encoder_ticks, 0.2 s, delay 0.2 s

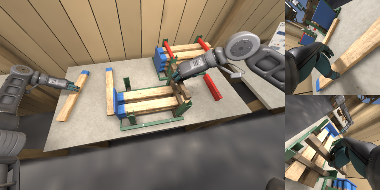R joints 100 73 -86 113 117 -66 -55, 487 -242 242, 29 -1 -96, 3 100 0, 17, tips 15 30 124, 24 62 125, 7 62 125, -10 42 56. L joints 78 38 -76 28 121 -88 -125, 669 407 60, 32 -9 -94, 26 96 0, 65, tips 15 -7 124, 24 -87 125, 6 -87 125, -10 -41 66. Torso joints 318. Base. Head -10 60. Camera 226 -12 606, 49 -9 -87, -17 -98 0
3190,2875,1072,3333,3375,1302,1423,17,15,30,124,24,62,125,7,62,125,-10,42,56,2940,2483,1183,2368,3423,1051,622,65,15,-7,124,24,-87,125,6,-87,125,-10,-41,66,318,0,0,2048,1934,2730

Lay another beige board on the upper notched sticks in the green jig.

3218,2781,1042,3355,3332,1355,1534,2,17,48,118,22,53,122,6,54,121,-10,42,56,2942,2483,1183,2368,3423,1049,623,65,15,-7,124,24,-86,125,6,-87,125,-10,-41,65,317,0,0,2048,1934,2730
